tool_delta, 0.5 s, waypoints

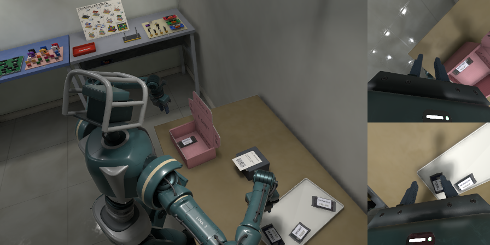R 173 1012 566, 0 100 1, 97 -1 24, 57. L -228 978 1193, 9 99 13, 78 1 -63, 30. Base. Camera 1113, -8 67 74, 99 12 0

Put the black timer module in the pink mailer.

R458524503500500485500 L500501501500500500500 B500500500
